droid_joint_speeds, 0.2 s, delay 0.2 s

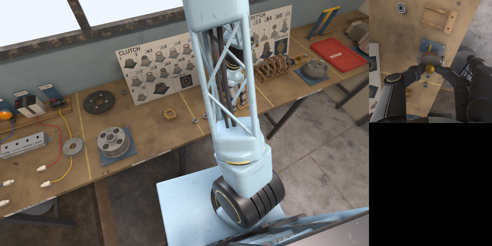R joints -18 30 -46 126 36 38 105, 541 -182 138, 1 0 -100, -94 -35 -1, 19, tips 0 -23 176, 30 94 177, 0 19 178, -30 94 176. Torso joints 499. Camera 7 184 836, 51 -15 -85, -28 -96 0

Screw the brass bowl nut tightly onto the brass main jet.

[0.35, -0.15, 0.44, -0.01, -0.36, -0.13, -1.38, 0.86, 0.000, -0.005, -0.002, 0.000, 0.000, 0.000, 0.000, 0.006, -0.001, 0.000, 0.000, 0.000, 0.000]
